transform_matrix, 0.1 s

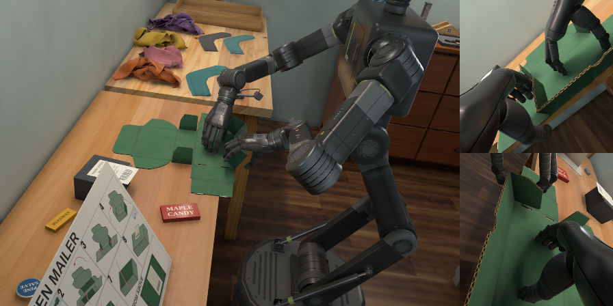R 415 -21 817, 1 0 -100, 22 98 0, 85, tips 15 -3 124, 21 96 125, 3 98 125, -12 97 122, -27 96 107. L 342 105 841, 34 -4 -94, -93 11 -34, 53, tips 15 -12 124, 21 -80 125, 4 -82 125, -12 -82 122, -28 -84 110. Base. Camera 359 1249 1580, 1 -85 -53, -99 -9 13
right matrix: -0.976 0.216 0.012 0.415 0.216 0.976 -0.005 -0.021 -0.013 -0.002 -1.000 0.817; gripper: 0.085; thumb: 0.015 -0.003 0.124; index: 0.021 0.096 0.125; middle: 0.003 0.098 0.125; ring: -0.012 0.097 0.122; little: -0.027 0.096 0.107
left matrix: -0.119 -0.933 0.339 0.342 -0.993 0.111 -0.041 0.105 0.000 -0.342 -0.940 0.841; gripper: 0.053; thumb: 0.015 -0.012 0.124; index: 0.021 -0.080 0.125; middle: 0.004 -0.082 0.125; ring: -0.012 -0.082 0.122; little: -0.028 -0.084 0.110
base: 0.000 0.000 0.000

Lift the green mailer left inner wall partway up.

right matrix: -0.976 0.219 -0.003 0.414 0.219 0.975 -0.036 -0.022 -0.005 -0.036 -0.999 0.810; gripper: 0.089; middle: 0.001 0.107 0.126; little: -0.027 0.098 0.106
left matrix: -0.119 -0.933 0.340 0.340 -0.993 0.111 -0.042 0.134 0.002 -0.342 -0.940 0.841; gripper: 0.054; thumb: 0.015 -0.013 0.124; index: 0.021 -0.081 0.125; middle: 0.004 -0.081 0.125; little: -0.027 -0.084 0.109
